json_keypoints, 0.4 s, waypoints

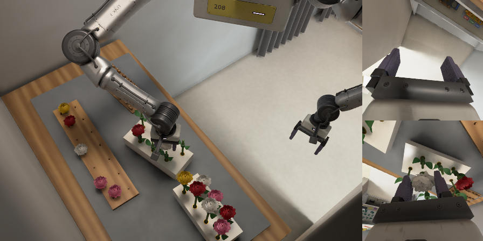R 417 -163 1024, 0 0 -100, 10 -100 0, 49. L 253 338 956, 31 -14 -94, -42 -91 0, 94. Base. Camera 1001 1 2131, -53 -10 -84, -22 98 2
{"right": {"points": [417.2, -162.7, 1144.5, 413.6, -128.0, 1024.5, 420.5, -197.1, 1024.4]}, "left": {"points": [216.5, 354.9, 1069.3, 229.1, 286.0, 956.4, 277.3, 389.3, 956.3]}, "base": [0.0, 0.0, 0.000]}

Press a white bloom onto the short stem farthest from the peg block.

{"right": {"points": [417.6, -162.9, 1120.7, 414.3, -130.7, 1000.8, 420.7, -194.7, 1000.7]}, "left": {"points": [216.5, 354.8, 1069.3, 229.1, 285.9, 956.4, 277.2, 389.3, 956.3]}}
